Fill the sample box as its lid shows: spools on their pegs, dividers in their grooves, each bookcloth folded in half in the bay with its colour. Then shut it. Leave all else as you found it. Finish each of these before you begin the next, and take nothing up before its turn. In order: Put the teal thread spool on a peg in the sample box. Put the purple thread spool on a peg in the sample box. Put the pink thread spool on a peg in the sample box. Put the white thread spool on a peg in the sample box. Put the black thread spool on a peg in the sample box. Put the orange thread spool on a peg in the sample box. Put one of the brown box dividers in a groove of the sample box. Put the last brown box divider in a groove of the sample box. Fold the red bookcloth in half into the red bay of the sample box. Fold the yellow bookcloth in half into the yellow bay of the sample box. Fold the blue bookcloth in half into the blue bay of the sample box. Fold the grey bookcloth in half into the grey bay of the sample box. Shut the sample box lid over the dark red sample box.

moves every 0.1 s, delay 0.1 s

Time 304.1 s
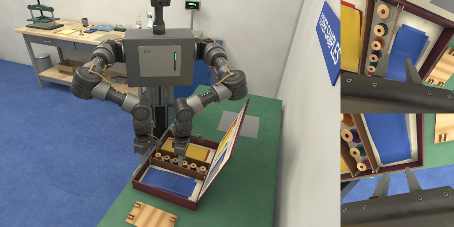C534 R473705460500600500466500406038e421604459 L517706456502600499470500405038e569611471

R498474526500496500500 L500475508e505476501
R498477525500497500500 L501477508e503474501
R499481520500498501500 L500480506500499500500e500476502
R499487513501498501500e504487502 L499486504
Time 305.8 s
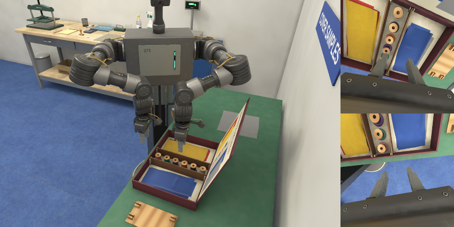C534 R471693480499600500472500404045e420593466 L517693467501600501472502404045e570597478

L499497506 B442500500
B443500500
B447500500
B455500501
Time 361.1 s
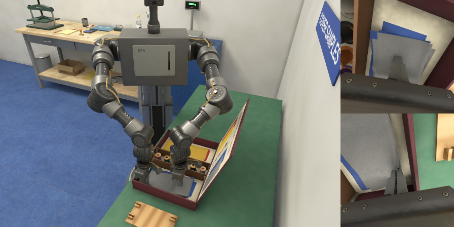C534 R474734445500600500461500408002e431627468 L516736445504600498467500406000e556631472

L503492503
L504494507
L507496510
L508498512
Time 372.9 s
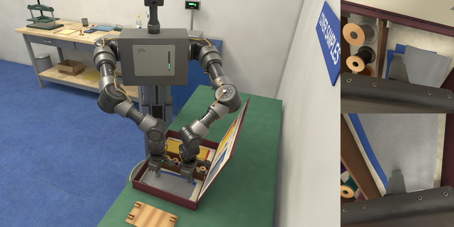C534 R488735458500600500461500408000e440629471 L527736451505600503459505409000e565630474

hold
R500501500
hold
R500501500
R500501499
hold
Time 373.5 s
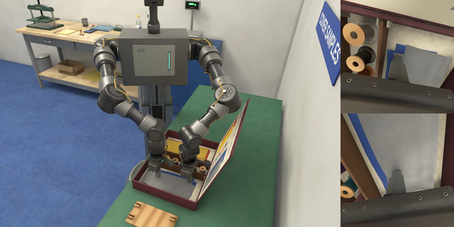C534 R488736458500600500461500408000e440629471 L527736451505600503459505409000e565630474

R500501500
hold
R500501500
R499501500
R497502500500499500500
R496501500
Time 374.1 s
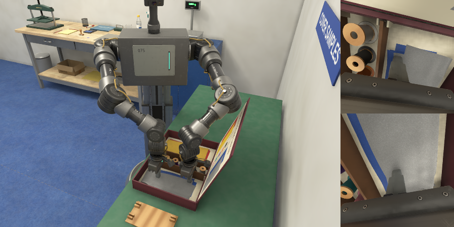C534 R488736458500600500461500408000e441630471 L527736451505600503459505409000e565630474

R495501499500498500500
R494501499
R494501499500498500500
R494501499
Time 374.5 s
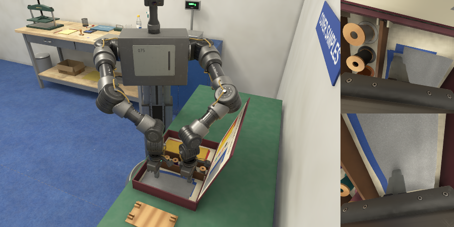C534 R486736458500600500463500407000e439629471 L527736451505600503459505409000e565630474

R494501499500498500500
R495501500
R495501500500498500500
R495501499
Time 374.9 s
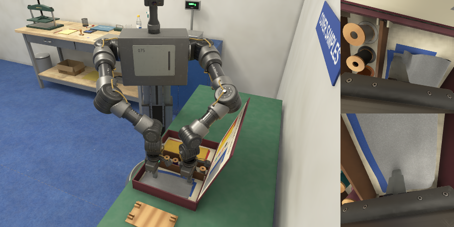C534 R484736458500600500465500406000e437629470 L527736451505600503459505409000e565630474

R494501499
R496501500500499500500
R498501500
hold
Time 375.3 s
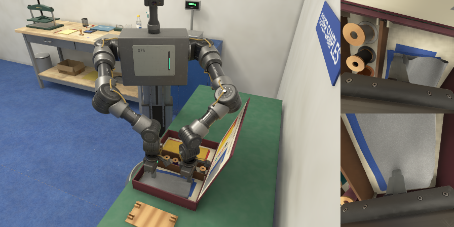C534 R482736458500600500467500406000e435629470 L527736451505600503459505409000e565630474

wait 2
L500500500
L500498500
L500494499
L500491499
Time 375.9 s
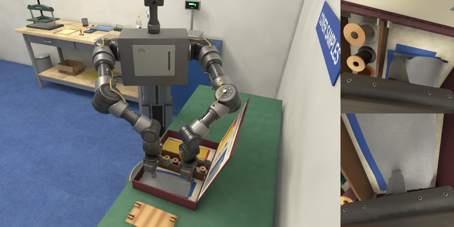C534 R482736458500600500467500406000e435629470 L527736451505600503459505409000e565630474

L500490500
R499501500 L500490500
L500490500
L499491500
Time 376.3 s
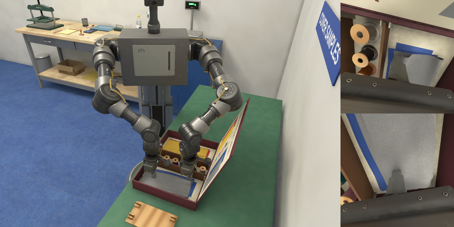C534 R482736458500600500467500406000e435629470 L527732451506600503459505409000e566628473

L499493500
L500494500
hold
hold
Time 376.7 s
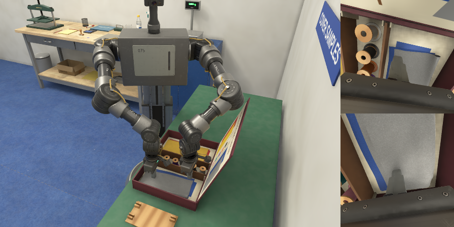C534 R482736458500600500467500406000e435629470 L527729451506600503459505409000e567626473

hold
R499499500 L500499500
R499497500 L499498500
R500494500 L499495500
R501491500 L500493500
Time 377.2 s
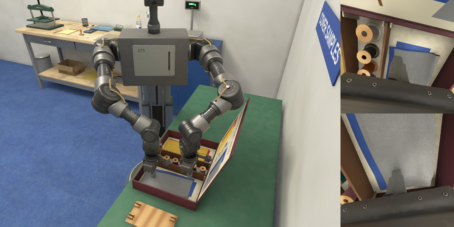C534 R482735458500600500467500406000e435628469 L527728451506600503459505409000e567625473

R501487500 L500490500
R500483500500500501510 L499488501500500500510
R500477500500500501507 L498484501500500500507
R500473500500500500509 L497481502500500500509
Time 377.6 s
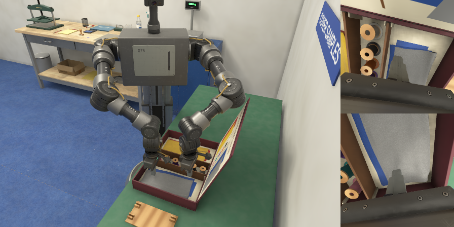C534 R482730458499600500467500406000e434625469 L527724451506600503459505409006e568623473

R500469500 L495479502
R499468501501500500508e495475496 L495478503500500500509
R495468503501501500500e492474496 L495477503
R490469505500502500517 L496477504500500500505
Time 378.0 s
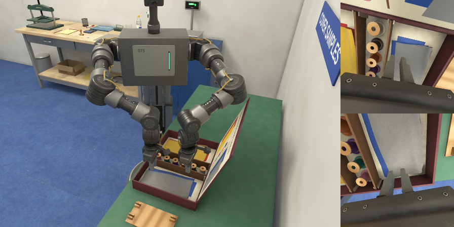C534 R482718458500600500467500406017e432617467 L525716452505600503459505409013e569618472

R481473511500504500500 L495477506500500501500
R472476516500506500521 L495478508500499501505
R465479519500508500500 L495479509499499501500e504482500
R462480521500509500523 L494479510499499501506
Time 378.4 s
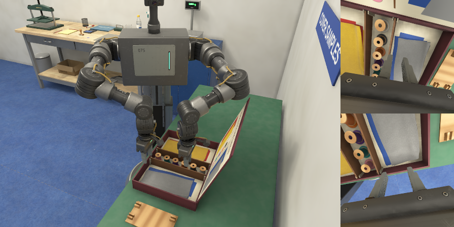C534 R473707463500600500461500408051e423608465 L523707454504600502460504408023e571612472

R461481522501509500500 L495479511499500502500
R462480522501509501524e463483504 L495479511500500502505e504479500
R462481522501509501500e465482505 L496479511500499502500e502477502
R462481522500509501520 L496480511499499501504e501479502
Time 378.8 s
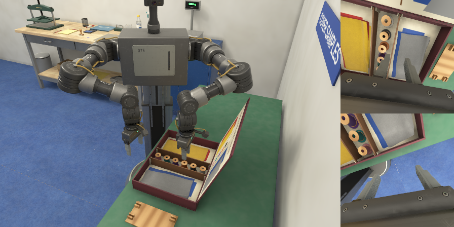C534 R458699471500600500450500414089e406602466 L521698458502600501460502408034e573605473

R463482521500508500500 L496481511e502480502
R468483518500507500507 L495482509500500501500e500477502
R476488514501505500500 L496486506500500501500
R485494510501503501500 L498492504
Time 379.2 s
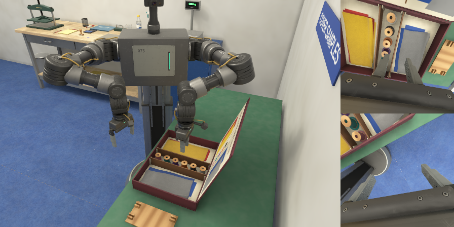C534 R444692479500600499440500420110e392596469 L519690462501600500461500408038e573596473

R493497504501502501500
L501499500500500501503
hold
hold
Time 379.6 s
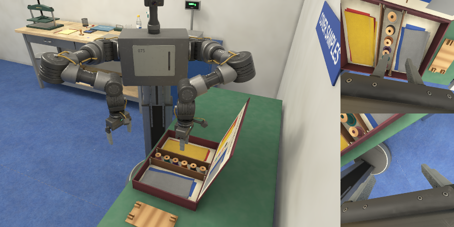C534 R441691481499600501438500421110e388594470 L519689463500600500461500408041e573594474

hold
hold
hold
hold
B498500500
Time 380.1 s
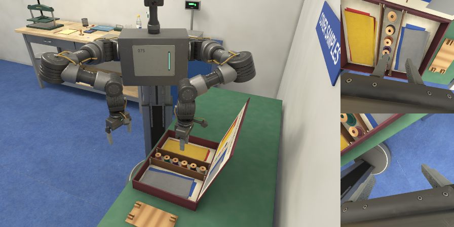C534 R441691481499600501439500421110e389594470 L519689463500600500461500408041e573594474

B492500500
B483500500
B473500500
B464500500
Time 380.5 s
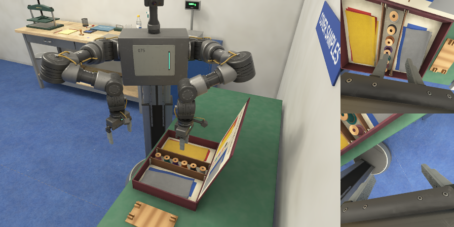C534 R441691483499600501439500421110e388594474 L519690465500600500461500408041e573594477

R500498504 B456500500
B449500500
B443500499
B439500499
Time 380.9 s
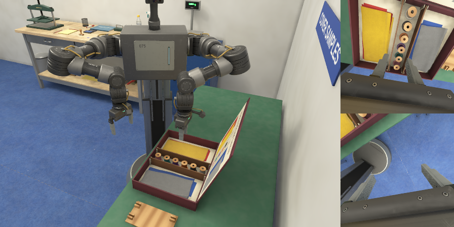C534 R441691502499600501439500421110e388594492 L519689484500600500461500408041e573594496

B434500500
B432500500
B430500500
B430500500
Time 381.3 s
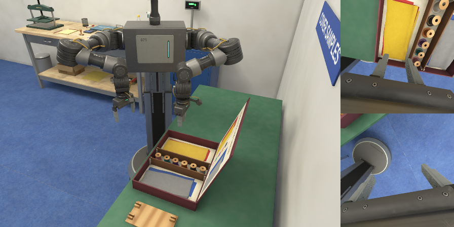C534 R440691530499600501438500421110e387594520 L518689512500600500461500408041e572594524

B431500500
B435500499
B438500499
B442500500
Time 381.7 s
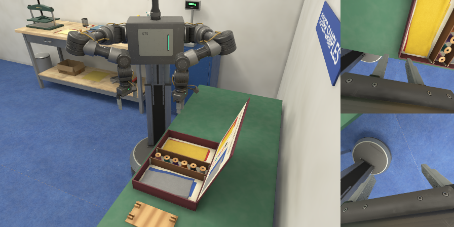C534 R439690560499600500438500421110e386594550 L517689543500600500461500408041e571594553

B449500500
B455500500
B463500500
B471500500
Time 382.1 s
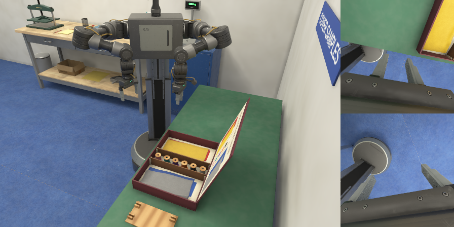C534 R438690584499600500438500421110e385594573 L516689566500600500461499408041e570594576

B480500500
B489500500
hold
hold
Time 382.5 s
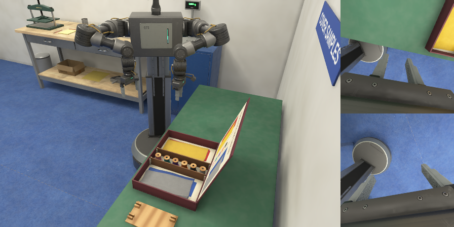C534 R438690593499600500438500421110e385594582 L516689575500600500461499408041e570594585

hold
hold
hold
L502498500500499501500
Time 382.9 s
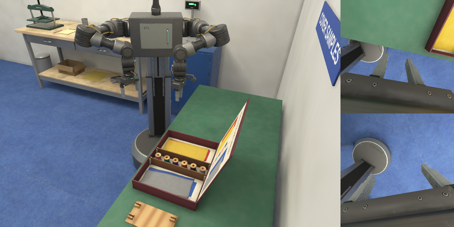C534 R438691592499600501438500421110e385594582 L516689574500600500461500408041e570594585

L505498497499498503500
L509496492499495505500
L513494490499493507500
L517490487498491510500
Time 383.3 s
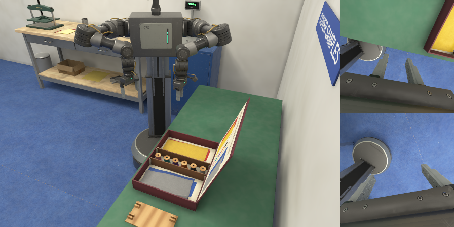C534 R438691592499600501438500421110e385594582 L518688573496600499464498407041e574594587

L520488485498489512500
L523487482498487513500
L524487481497487513500
L524487480497487513500
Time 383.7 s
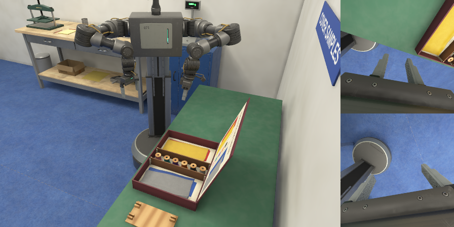C534 R438691592499600501438500421110e385594582 L525684567481598495479491403041e591595594

L524487480497487514500
L524486481498487514500
L525486481497487514500
L525486481497487514500
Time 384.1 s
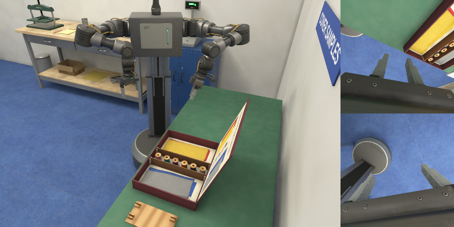C534 R438691592499600501438500421110e385594582 L535679559465593487499485401041e606598605

L524487481497487513500
L524486480498487513500e522505524
L524486480498487514500
L525485480497487514500
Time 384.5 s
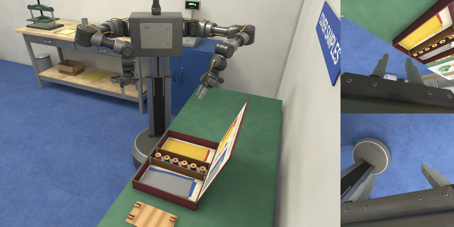C534 R438690592499600501438500421110e385594582 L545673552452584476520483403041e617601616

L526485480497487514500
L526485480497487513500
L526485480497487514500
L525485480497487514500
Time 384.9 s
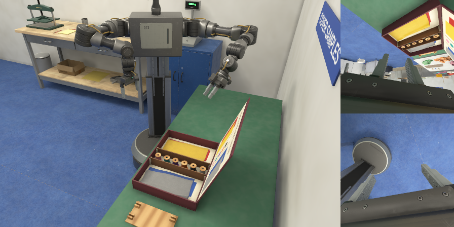C534 R438691592499600501438500421110e385594582 L555667544443573463540486409041e623605624

L525485480497487513500
L526485480497487513500
L526485479497487514500
L527485480497487514500
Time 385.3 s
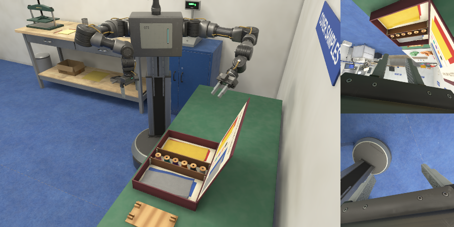C534 R438691592499600501438500421110e385594582 L566661535438560450558491419041e627608631

L527485480497487514500
L527485480497487513500
L527485480498487513500
L528485480497487514500
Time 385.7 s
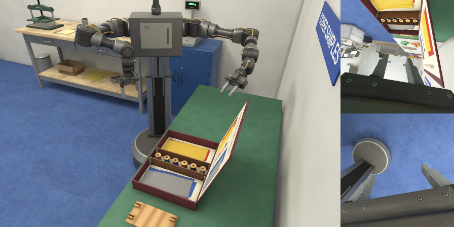C534 R438691592499600501438500421110e385594582 L576655527438546437572501430041e629612634

L528485480497487514500e501506504
L528485480497487513500e500506503
L528484480497487513500e500504500
L527486481498487513500e499507499
